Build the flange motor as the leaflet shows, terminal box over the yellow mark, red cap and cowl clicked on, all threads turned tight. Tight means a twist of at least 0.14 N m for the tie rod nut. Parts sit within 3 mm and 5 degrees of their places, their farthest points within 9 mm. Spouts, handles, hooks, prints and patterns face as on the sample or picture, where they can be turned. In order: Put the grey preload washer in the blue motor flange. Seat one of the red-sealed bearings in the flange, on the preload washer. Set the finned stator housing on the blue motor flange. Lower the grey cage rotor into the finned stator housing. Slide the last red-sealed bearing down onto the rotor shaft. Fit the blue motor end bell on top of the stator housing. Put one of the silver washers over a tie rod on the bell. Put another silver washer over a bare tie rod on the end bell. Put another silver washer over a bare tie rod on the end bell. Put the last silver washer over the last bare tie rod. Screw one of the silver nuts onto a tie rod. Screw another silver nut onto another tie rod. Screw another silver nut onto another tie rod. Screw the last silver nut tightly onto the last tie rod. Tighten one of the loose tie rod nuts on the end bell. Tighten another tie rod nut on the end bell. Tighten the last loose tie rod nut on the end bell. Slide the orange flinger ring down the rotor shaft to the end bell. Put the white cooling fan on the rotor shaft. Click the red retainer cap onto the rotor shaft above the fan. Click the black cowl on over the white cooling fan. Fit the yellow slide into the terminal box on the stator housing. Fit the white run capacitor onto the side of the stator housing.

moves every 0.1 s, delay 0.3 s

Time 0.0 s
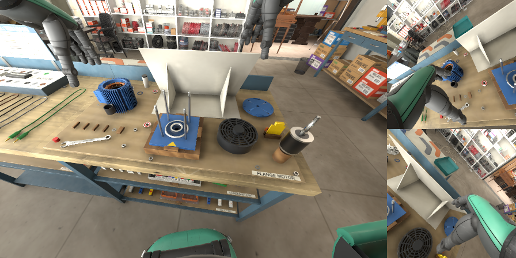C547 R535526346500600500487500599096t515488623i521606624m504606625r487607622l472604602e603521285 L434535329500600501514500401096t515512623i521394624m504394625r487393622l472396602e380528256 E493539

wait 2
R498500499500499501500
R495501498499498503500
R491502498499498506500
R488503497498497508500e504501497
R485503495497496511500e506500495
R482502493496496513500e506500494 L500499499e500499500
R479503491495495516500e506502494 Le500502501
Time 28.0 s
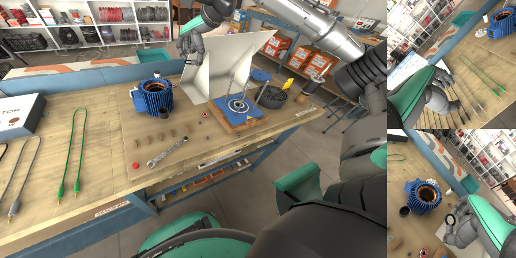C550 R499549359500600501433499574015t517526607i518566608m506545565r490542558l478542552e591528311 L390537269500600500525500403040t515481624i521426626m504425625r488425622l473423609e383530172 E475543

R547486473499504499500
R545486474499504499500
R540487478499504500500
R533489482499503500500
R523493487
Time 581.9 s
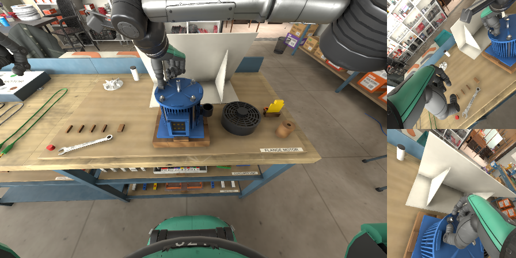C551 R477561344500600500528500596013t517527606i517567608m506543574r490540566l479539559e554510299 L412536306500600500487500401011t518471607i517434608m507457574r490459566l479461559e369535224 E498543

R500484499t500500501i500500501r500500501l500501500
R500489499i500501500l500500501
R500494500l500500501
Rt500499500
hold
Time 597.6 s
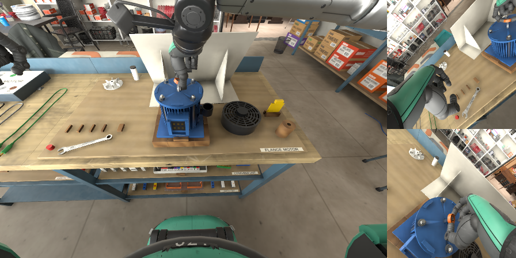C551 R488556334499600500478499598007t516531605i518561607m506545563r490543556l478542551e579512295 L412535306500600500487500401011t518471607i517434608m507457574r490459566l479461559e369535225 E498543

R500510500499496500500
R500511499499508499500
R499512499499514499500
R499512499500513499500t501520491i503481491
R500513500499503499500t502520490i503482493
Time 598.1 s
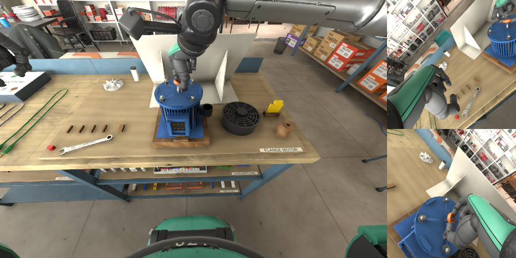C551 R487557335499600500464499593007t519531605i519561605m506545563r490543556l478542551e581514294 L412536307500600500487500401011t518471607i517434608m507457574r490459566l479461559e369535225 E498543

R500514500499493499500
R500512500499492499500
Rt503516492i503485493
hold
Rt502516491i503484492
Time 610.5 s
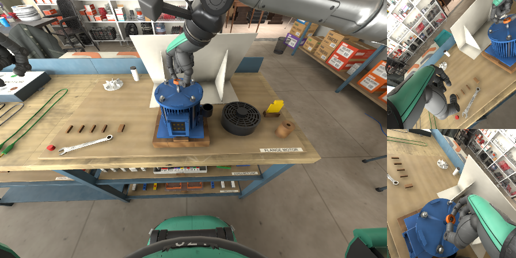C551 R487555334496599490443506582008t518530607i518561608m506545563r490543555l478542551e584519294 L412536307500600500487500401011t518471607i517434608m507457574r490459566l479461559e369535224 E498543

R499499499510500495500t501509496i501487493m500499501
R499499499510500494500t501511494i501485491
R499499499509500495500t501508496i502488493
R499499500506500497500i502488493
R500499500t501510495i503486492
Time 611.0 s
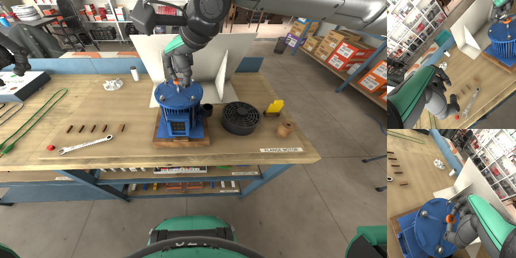C551 R487555334502600503443499582008t518530607i519561609m506545562r490543555l478542551e584515293 L412536307500600500487500401011t518471607i517434608m507457574r490459566l479461559e369535224 E498543

Rt501512494i503484491
Ri503485491
R500499500500499500500t500508496i502488493m500501499
R500500500500494500500
R500501500500490500500
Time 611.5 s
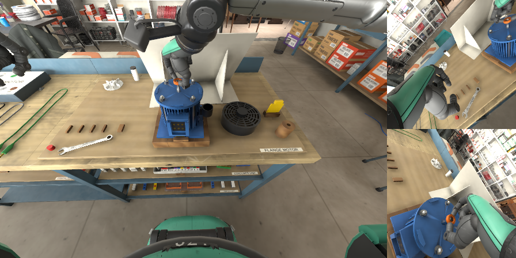C551 R487554335507599511443494582008t518530607i518561608m506545563r490543555l478542551e582513293 L412536307500600500487500401011t518471607i517434608m507457574r490459566l479461559e369535224 E498543

R500502500500497500500
R500503500500508500500m500499501
R500503500500514500500t500509496
R500504500500513499500t501511495i503485492
R500504500500503499500t502513494i504483490
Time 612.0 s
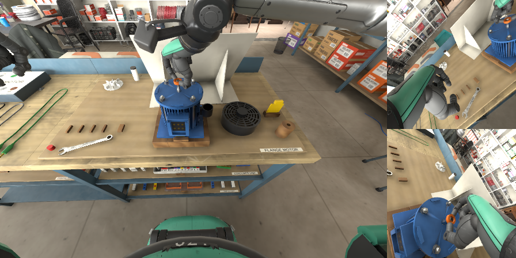C551 R487555335506599512437494578008t518530607i518562608m506546562r490543555l478542551e584515293 L412536307500600500487500401011t518471607i517434608m507457574r490459566l479461559e369535224 E498543

R500504501500494500500t502515493i504482489
R501504500499493500500t502517492i505480488
R501504500t502519491i505479486
Ri505478486
hold
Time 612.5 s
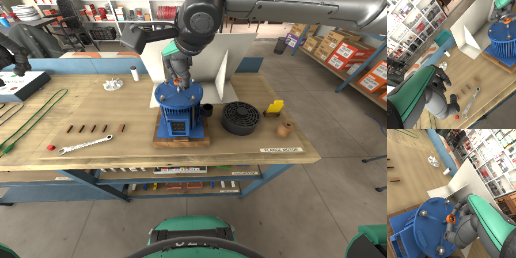C551 R487555335507599512446494584007t518530606i518561608m506545563r490543555l478542551e582514294 L412536307500600500487500401011t518471607i517434608m507457574r490459566l479461559e369535225 E498543

R500503500500501500500t502522489i506476483
R500503500500508500500t503525485i507473479
R500504500500515500500t503526485e487490502
R500503500500519499500i507472478e486490503
R500503500499520499500t503524487
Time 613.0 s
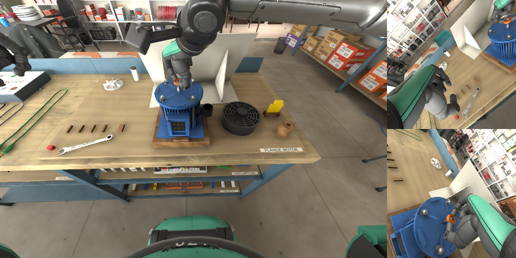C551 R487555335507599512444494582007t518531606i518562608m506545563r490543555l478542551e583514294 L412536307500600500487500401011t518471607i517434608m507457574r490459566l479461559e369535225 E498543

R500502501499521500500
R500502501500521500500
R500502501500521499500
R500502501500520499500e480493503
R500502501500520500500
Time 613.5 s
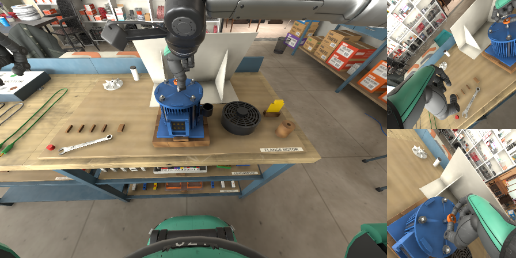C551 R487556334510599509472495596006t518532604i518562608m506545563r490543555l478542551e575510295 L412536306500600500487500401011t518471607i517434608m507457574r490459566l479461559e369535225 E498543

R500502500500519500500
R500502501500513499500
hold
hold
R500501500
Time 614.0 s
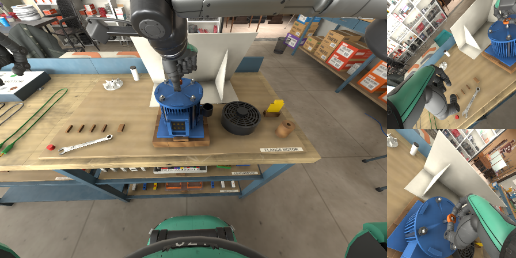C551 R487556334512599505507494600006t518532605i518562608m506545563r490543555l478542551e566508297 L412536306500600500487500401011t518471607i517434608m507457574r490459566l479461559e369535225 E498543

R500500500t501518491i505476484
Rt501506498i502491496
R500500500t500499500i499500500
Rt500499500i499501500
Rt500498500i500501499
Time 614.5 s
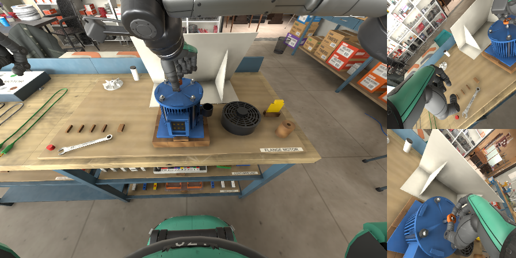C551 R487556334513599505511494599006t518532605i518562608m506545563r490543555l478542551e564507297 L412536306500600500487500401011t518471607i517434608m507457574r490459566l479461559e369535225 E498543

Rt500497500i500501499
Rt500494500i500505499m500500502r500499501l500499501
Rt499491502i499508499m500499506r500499502l501497503
Rt499494501i499505500r500498506l501498505
Rt499498500m500500506r500499504
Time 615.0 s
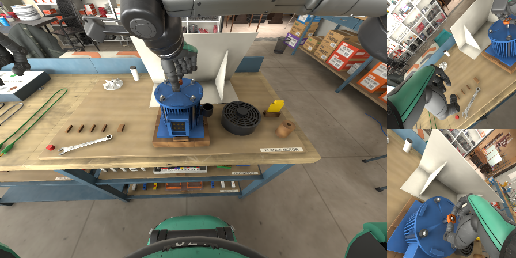C551 R488556333513599505511494599010t518529605i518565608m506545563r490543555l478542551e564507297 L412536306500600500487500401011t518471607i517434608m507457574r490459566l479461559e369535224 E498543

R500499499500500501500t500501500m500500506r500499507
R500498500499500503500r500499505l500500502
R500496500499500506500r500499503
R501493501498500509500m500500501r500500502l500500502
R501491501498500512500
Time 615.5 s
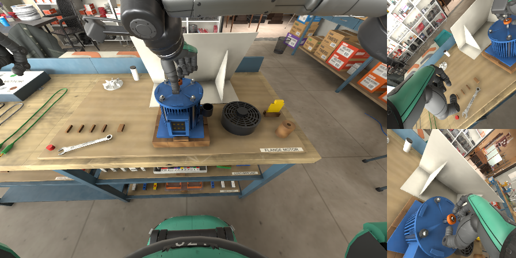C551 R487556333513599504511494599020t517522606i517571608m506544571r490541562l479539556e564507297 L412536306500600500487500401011t518471607i517434608m507457574r490459566l479461559e369535224 E498543

R501492501498500511500l500500502e516503497
R501495500499500508500e511500497
R500497500
hold
hold
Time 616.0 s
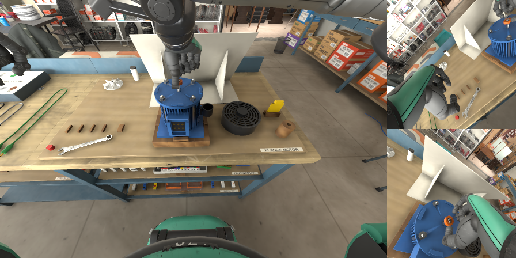C551 R487552334496600501512499599020t517523607i517571608m506544574r490540566l478539559e572509296 L412536306500600500487500401011t518471607i517434608m507457574r490459566l479461559e369535224 E498543

Rt500503500i500497500
R500499500t500508500i501491500
Rt500506500i500497499
Rt501511496i502489495m500500498r500500498l501500498
Rt500499500i500496500m500500501r500499500l501500500
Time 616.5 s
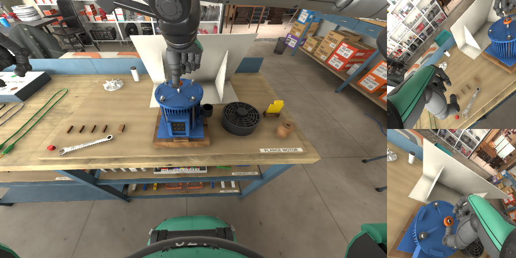C551 R487552334494600501512500599019t517523607i517571608m506544574r490540566l478539559e572510296 L412536307500600500487500401011t518471607i517434608m507457574r490459566l479461559e369535224 E498543

Rt500499500i500497501m500500501
Rt500498501r500500501
Rt500503500
Rt501508497i502491496m500500499r500501499l500500499
Rt500501500i500499500m499500500r499500500l500500501
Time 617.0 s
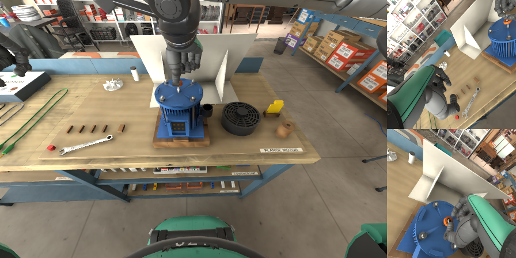C551 R487552334494600501512500599007t517530606i518561607m506543574r490540566l479539559e572510296 L412536307500600500487500401011t518471607i517434608m507457574r490459566l479461559e369535224 E498543

Rt501504499i501496499m500500499r500500499l500500499
Rt500498502i499504502m500500501r500500501l500500501
hold
hold
R501501499
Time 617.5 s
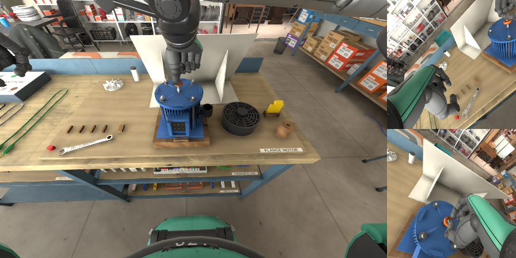C551 R487552334494600501512500599001t518535605i519558606m506543574r490540566l479539559e572510296 L412536307500600500487500401011t518471607i517434608m507457574r490459566l479461559e369535224 E498543

R502501499t500498500i500502500r500500499
R502501499
hold
hold
hold
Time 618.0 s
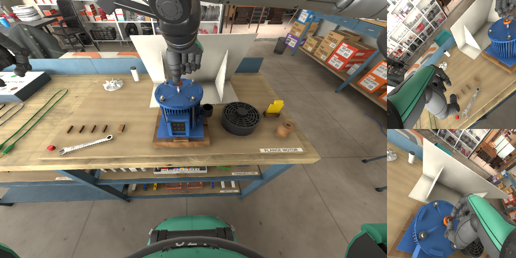C551 R487553334494600501512500599004t518533606i518561608m506543575r490540567l479539560e573510296 L412536307500600500487500401011t518471607i517434608m507457574r490459566l479461559e369535224 E498543

R500501500
R500503500
R500505499
R500505499
R500505500
R500506500t500499501
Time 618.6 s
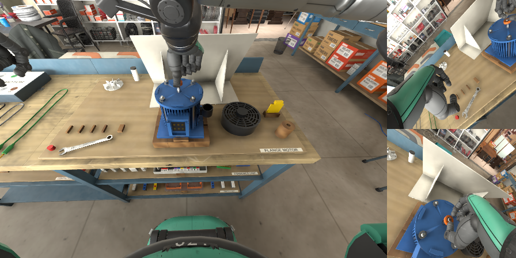C551 R487554334494600501512500599005t518532606i518562608m506543575r490540566l479539560e573510296 L412536307500600500487500401011t518471607i517434608m507457574r490459566l479461559e369535224 E498543

Ri499501501
hold
Rt500498502
Ri499501502
R501504500
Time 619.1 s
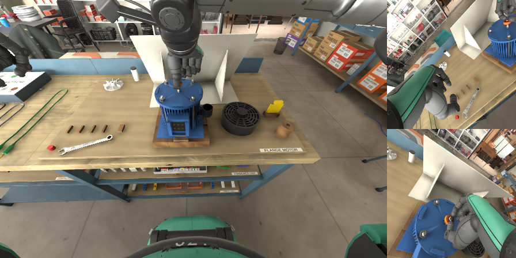C551 R487555334493600502512499599005t517532605i518562607m506543575r490540566l479539560e573511296 L412536307500600500487500401011t518471607i517434608m507457574r490459566l479461559e369535225 E498543

R501506500499500500500
R500508500i499502502
R500508500t500498502
R500509500
R500509500t500497502
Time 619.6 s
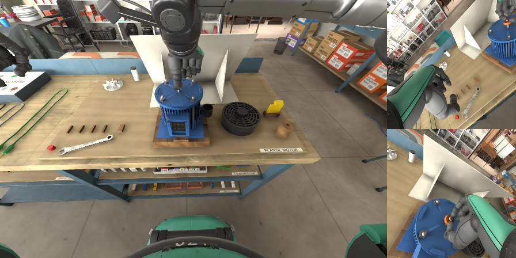C551 R487555334493600501512500599005t518532606i518562607m506543575r490540566l479539560e573511296 L412536307500600500487500401011t518471607i517434608m507457574r490459566l479461559e369535225 E498543

R500509500
R500509500
R500509500i499503502
hold
hold
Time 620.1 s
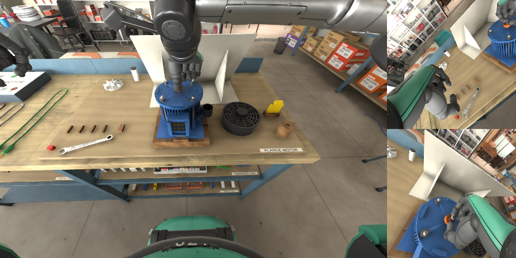C551 R487558334493600501512500599006t518532606i518562608m506543575r490540566l479539560e573512297 L412536307500600500487500401011t518471607i517434608m507457574r490459566l479461559e369535225 E498543

hold
R500507500
R500510501
R501512501
R501512500
R501512500t499498502
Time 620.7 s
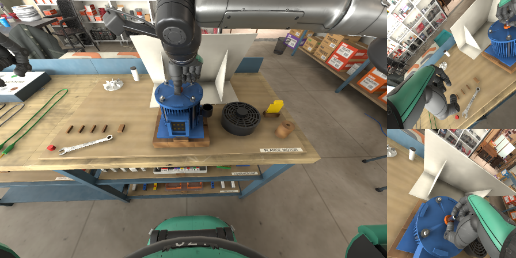C551 R487559334493600501512500599006t518532606i518563608m506543575r490540566l479539560e573513297 L412536307500600500487500401011t518471607i517434608m507457574r490459566l479461559e369535225 E498543

R501512501
Rt500501501i500499501m500500499l500500499
Rt501505499i501496499m500500497r500500498l500500498
Rt501508497i501492497r500500497l501500497
R501510500t501508498i501493498m500500498r500500498
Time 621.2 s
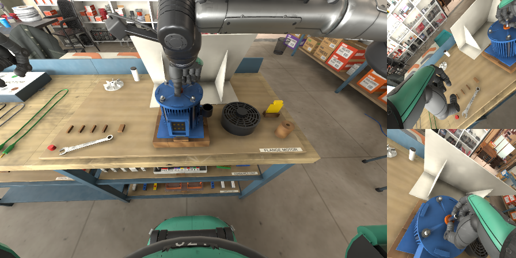C551 R487560334493600502512499599006t518531605i518562607m506543575r490540566l479539560e574514298 L412536307500600500487500401011t518471607i517434608m507457574r490459566l479461559e369535225 E498543

R500506500t500503500i500498500l501500500
R500501500t500497503i499504503m500500502r500500502l500500501
R500492501t500493504i499507504l500500502
R500482501t500492504i499508503m500500502r500500502
R500475500t499495501m500500501e500488496
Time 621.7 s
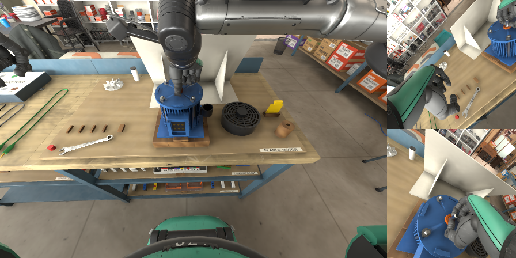C551 R487561334493600502512499599000t518536603i519558604m506543571r490540563l479539557e574514298 L412536307500600500487500401011t518471607i517434608m507457574r490459566l479461559e369535225 E498543

R500475499i499501500l500500501e498487496
R500480499e499491497
R499487500e500494498
R500496500
R500498500
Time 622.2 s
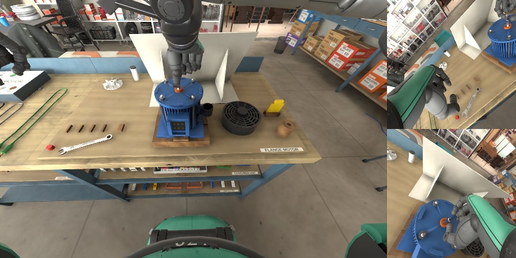C551 R487552333493600501512500599011t517528606i518566608m506543574r490540566l479539559e573509296 L412536306500600500487500401011t518471607i517434608m507457574r490459566l479461559e369535225 E498543

hold
hold
R505499499500499500500
R512498497
R523497494500498500500
R533496492500496499500
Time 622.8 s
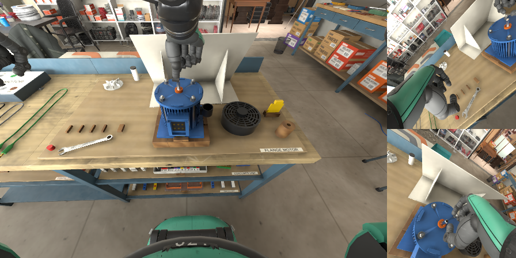C551 R487548333494600501512500599011t517528606i517566608m506543574r490540566l479539560e573508295 L412536306500600500487500401011t518471607i517434608m507457574r490459566l479461559e369535224 E498543

R544494490500495499500
R551493488500495499500e549507474
R554492487500494499500e549506467
R554492487500494498500
R554493487499494498500
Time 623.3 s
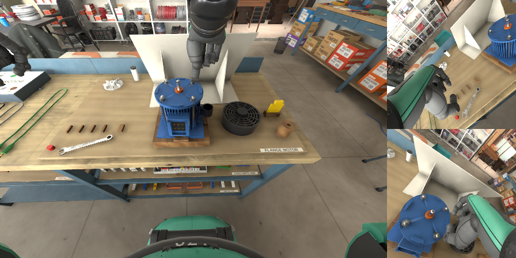C551 R504546330494600501506500600011t517528606i517566608m506543574r490540566l479539560e592511287 L412536306500600500487500401011t518471607i517434608m507457574r490459566l479461559e369535224 E498543

R554492487499495498500
R554492487500495498500
R554492487500494498500
R554492487499494498500
R554492487499494499500
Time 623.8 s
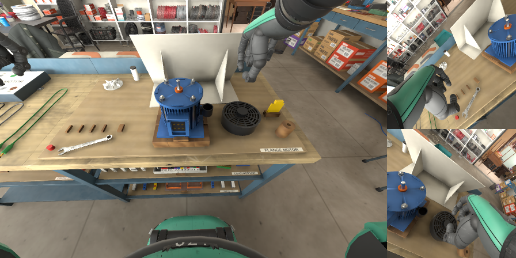C551 R529543324496600500496499600011t517528606i517566608m506543574r490540566l479539560e611517271 L412536306500600500487500401011t518471607i517434608m507457574r490459566l479461559e369535224 E498543

R554493487500494499500
R553493488500495498500
R547493489500495498500
R538494491500496498500
R527496494500497499500
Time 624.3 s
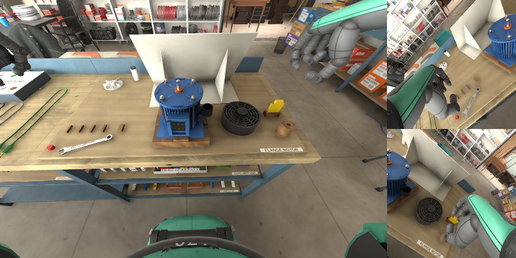C551 R558539317498600500485499599011t517528606i517566608m506543574r490540566l479539560e624527245 L412536306500600500487500401011t518471607i517434608m507457574r490459566l479461559e369535224 E498543

R516497497
R508499499
hold
hold
hold
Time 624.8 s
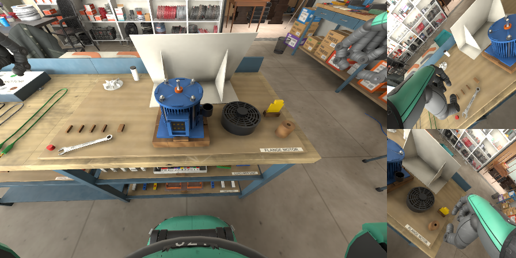C551 R576536313500600501479499598011t517528606i517566608m506543574r490540566l479539560e626532232 L412536306500600500487500401011t518471607i517434608m507457574r490459566l479461559e369535224 E498543

B503503500
B510510499
B518517498
B522520498
B517517498
hold
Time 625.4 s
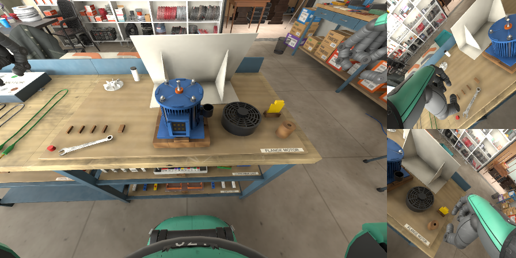C551 R577536313500600501479499598011t517528606i517566608m506543574r490540566l479539560e625532232 L412535307500600500487500401011t518471607i517434608m507457574r490459566l479461559e368535226 E498543

hold
hold
R504499496
hold
hold
